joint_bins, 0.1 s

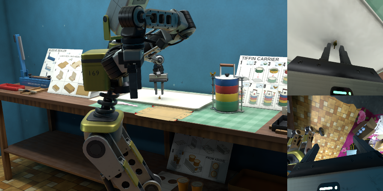R joints 118 12 69 103 60 96 57, 160 -554 1116, 0 0 -100, 0 -100 0, 110. L joints 90 117 -110 91 -90 70 -126, 169 630 826, 0 0 -100, -98 18 0, 28. Torso joints 388. Base. Camera 279 -1590 1349, -9 97 -23, 100 8 -5

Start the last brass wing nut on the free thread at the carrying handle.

128 128 128 128 128 128 128 255 128 126 123 126 129 123 127 65 128 128 128 128
